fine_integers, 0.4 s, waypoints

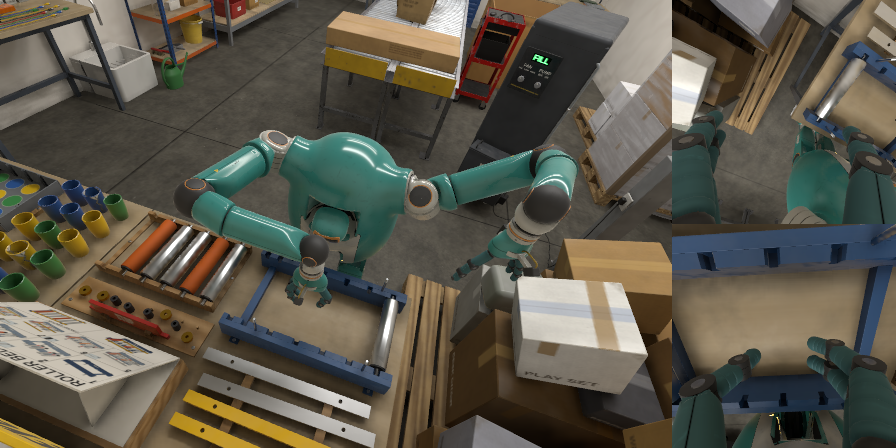R 361 19 122, -2 0 -100, 0 -100 0, 51, tips 0 -34 145, 12 33 147, -12 33 147. L 253 418 337, 0 0 -100, 45 -89 0, 126, tips 0 75 145, 12 -74 147, -12 -74 147. Base. Camera 789 137 930, -67 -12 -73, -31 94 12
36095,1907,12222,31375,68,-354,5058,0,-3435,14529,1151,3334,14661,-1152,3332,14657,25332,41798,33707,30532,7225,3,12610,0,7514,14545,1152,-7408,14653,-1152,-7407,14654,0,0,0

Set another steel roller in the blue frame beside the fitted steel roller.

36517,-13471,12224,31376,67,-362,5032,0,-3494,14531,1151,3364,14659,-1151,3363,14655,25317,41796,33713,30551,7229,1,12610,0,7514,14544,1152,-7408,14653,-1151,-7407,14654,1,-13,0
